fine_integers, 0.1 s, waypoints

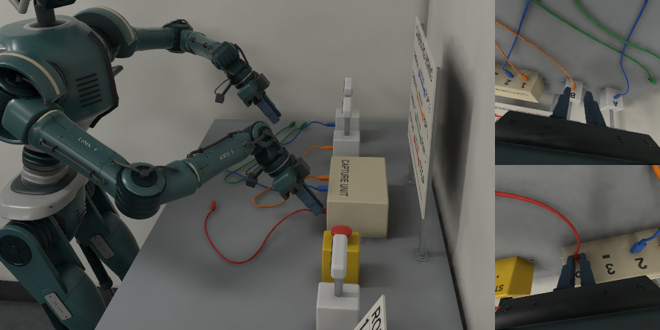R 621 -63 904, 62 0 -78, -2 100 -1, 10. L 486 279 985, 61 0 -79, 0 100 0, 26. Base. Camera 704 -1265 1587, -17 89 -43, 98 17 -5
62142,-6284,90439,-308,24682,-49,1006,48647,27857,98474,60,24831,-8,2587,0,0,0

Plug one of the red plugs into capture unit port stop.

62945,-6294,90428,-354,24577,-7,0,48747,27858,98404,44,24776,106,2587,-6,-38,3
